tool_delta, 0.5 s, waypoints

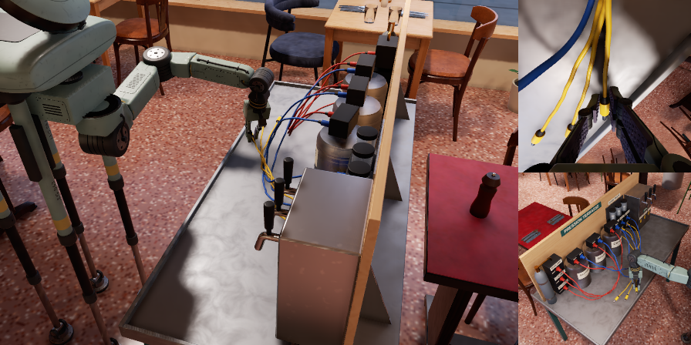R -28 901 1379, -14 97 19, -96 -8 -28, 15. Base. Camera 922, 0 62 79, 100 0 0

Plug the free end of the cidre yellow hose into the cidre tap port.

R506516461502499508485 B500500500
